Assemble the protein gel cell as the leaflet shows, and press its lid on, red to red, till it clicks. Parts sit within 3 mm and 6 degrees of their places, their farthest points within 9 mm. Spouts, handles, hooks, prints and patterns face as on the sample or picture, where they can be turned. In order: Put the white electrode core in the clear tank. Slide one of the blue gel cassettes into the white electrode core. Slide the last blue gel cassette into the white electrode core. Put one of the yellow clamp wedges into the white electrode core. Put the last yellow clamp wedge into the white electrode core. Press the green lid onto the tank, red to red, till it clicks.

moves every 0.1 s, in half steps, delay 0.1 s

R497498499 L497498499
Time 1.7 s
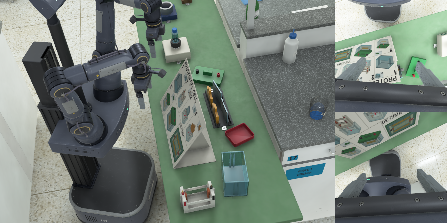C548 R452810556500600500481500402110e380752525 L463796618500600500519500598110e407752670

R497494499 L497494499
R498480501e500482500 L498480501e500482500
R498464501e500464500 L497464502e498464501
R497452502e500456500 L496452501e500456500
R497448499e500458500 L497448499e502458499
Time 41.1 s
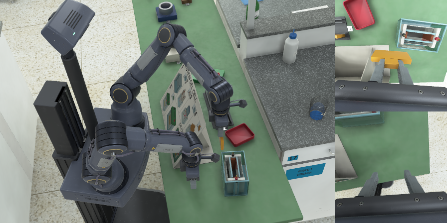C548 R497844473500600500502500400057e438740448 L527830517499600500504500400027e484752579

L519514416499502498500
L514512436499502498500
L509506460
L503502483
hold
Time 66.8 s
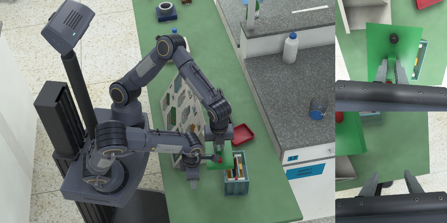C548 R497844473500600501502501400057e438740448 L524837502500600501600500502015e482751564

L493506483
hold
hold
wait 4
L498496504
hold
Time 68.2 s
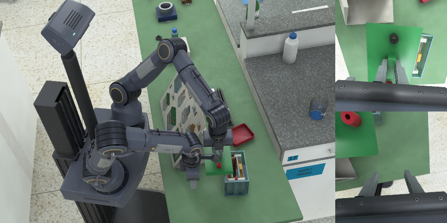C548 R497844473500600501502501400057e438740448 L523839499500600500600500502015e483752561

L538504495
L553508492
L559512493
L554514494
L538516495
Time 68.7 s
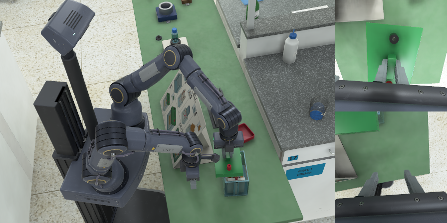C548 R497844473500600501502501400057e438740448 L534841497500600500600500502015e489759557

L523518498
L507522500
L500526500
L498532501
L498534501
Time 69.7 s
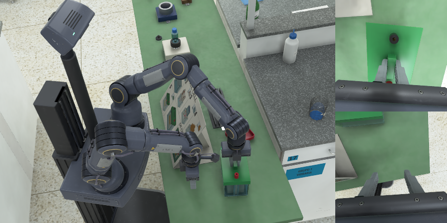C548 R497844473500600501502501400057e438740448 L540854496500600500600500502015e494767553

L499544503
L498540501
L498532501
L498518501
L498504501
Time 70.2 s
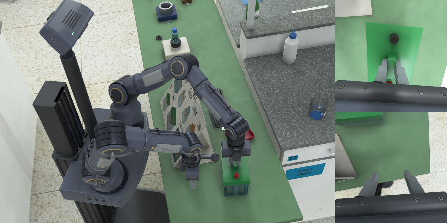C548 R497844473500600501502501400057e439740448 L540854496500600500600500502015e494767553

L498494501
L498484501
L497480502
hold
L497488502
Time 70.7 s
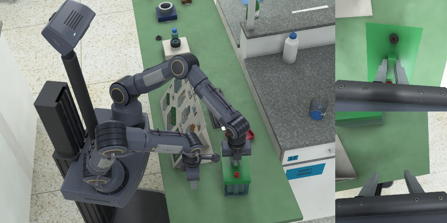C548 R497844473500600501502501400057e438740448 L540852496500600500600500502015e494766553

L498492501
hold
hold
L498498501
L498502501
L498506501
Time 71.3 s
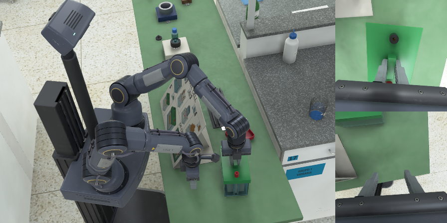C548 R497844473500600501502501400057e438740448 L540852496500600500600500502015e493766553

L498508501
L498508501
L497504502500500500513
L497504502
hold
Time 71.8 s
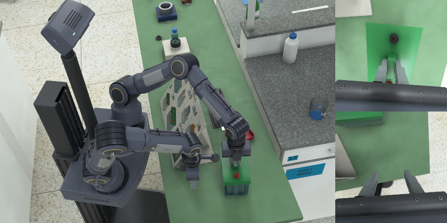C548 R497844473500600501502501400057e438740448 L540854496500600500600500502015e494766553

hold
hold
hold
hold
L497492502
L497480502
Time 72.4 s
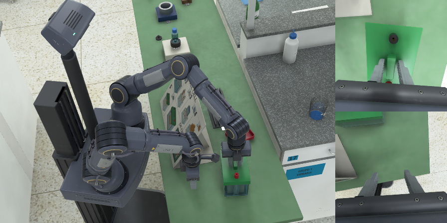C548 R497844473500600501502501400057e438740448 L540854496500600500600500502028e494767553

L495456503
L489438505500500500540e490478517
L481424511500500500540
L475416517500500500540
L474426518500500500540
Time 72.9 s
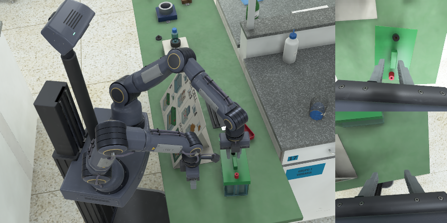C548 R497844473500600501502501400057e438740448 L538840498500600500600500502035e491761557

L475444517500500500537
L484468511
hold
hold
hold
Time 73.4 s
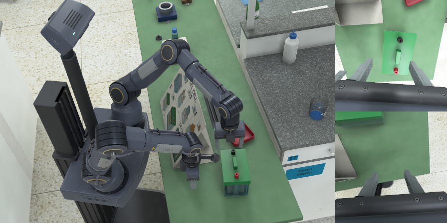C548 R497844473500600501502501400057e438740448 L534830501500600500600500502080e486755561

L498498501
hold
hold
hold
hold
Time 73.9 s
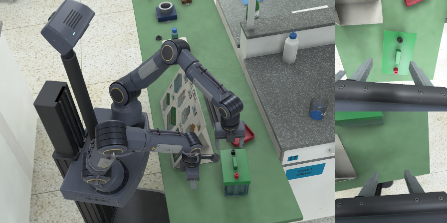C548 R497844473500600501502501400057e438740448 L534830501500600500600500502080e486755561

hold
hold
hold
hold
hold
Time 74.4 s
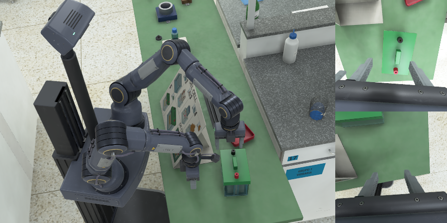C548 R497844473500600501502501400057e438740448 L534830501500600500600500502080e486755561

done
